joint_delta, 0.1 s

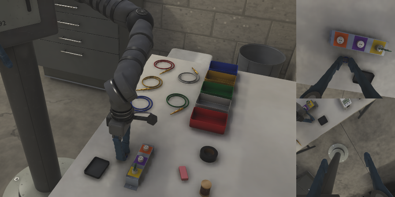R joints 114 50 -90 122 -108 120 -157, 399 -195 327, 0 0 -100, 16 -99 0, 124. L joints 76 20 -92 72 -130 96 57, 606 94 16, 0 0 -100, 54 -84 0, 19. Camera 1170 -301 744, -61 53 -59, 64 77 3

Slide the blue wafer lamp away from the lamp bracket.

L487503513536477518632501
